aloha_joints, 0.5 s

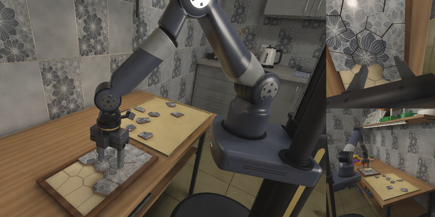R joints -27 55 81 0 44 128, 501 220 67, 0 0 -100, -98 19 0, 63. Torso joints 525. Base. Camera 277 659 479, 14 -90 -41, -98 -19 8
[-0.464, 0.959, 1.418, -0.005, 0.763, 2.225, 0.57, 0.525, 0.000, 0.000, 0.000]

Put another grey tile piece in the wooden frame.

[-0.242, 0.910, 1.510, -0.011, 0.722, 1.652, 0.57, 0.525, 0.000, 0.000, 0.000]
